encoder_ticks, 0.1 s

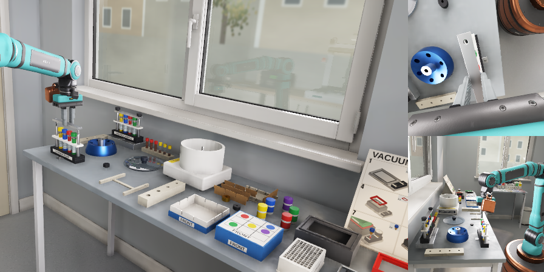R joints -15 2 100 0 78 -63, 650 160 160, 0 0 -100, -98 20 0, 21. Camera -383 -913 533, 89 38 -26, 41 -90 10
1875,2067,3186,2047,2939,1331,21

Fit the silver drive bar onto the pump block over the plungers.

1875,2067,3188,2047,2937,1331,0
